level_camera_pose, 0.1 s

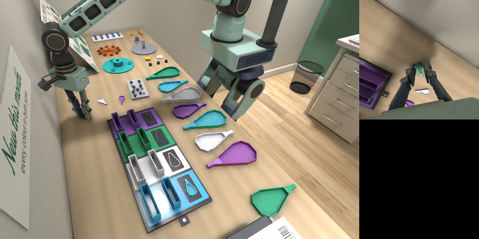R -341 520 580, 0 100 0, -96 0 29, 24. Base. Camera 543, 2 68 73, 100 -3 0
R415630395500600500404500529024 B500500500

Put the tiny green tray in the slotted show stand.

R415629395500600500404500529020
